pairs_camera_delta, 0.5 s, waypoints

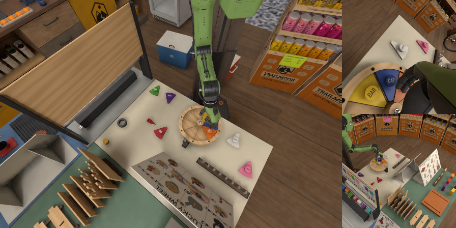R 188 25 822, -31 33 89, 68 74 -4, 54, tips 15 13 125, 24 81 125, 6 81 125, -10 40 66. Base. Camera 849, -6 -46 -89

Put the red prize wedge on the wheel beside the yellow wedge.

position x=+14 y=+2 z=+6 rotation rx=-0.2 ry=-5.1 rz=-7.9 grip=+1 thumb thumb_x=+0 thumb_y=+0 thumb_z=+0 index index_x=+0 index_y=+0 index_z=+0 middle middle_x=+0 middle_y=+0 middle_z=+0 ring ring_x=+0 ring_y=+0 ring_z=-1 | base forward=+0 left=+0 turn_left=+0.0
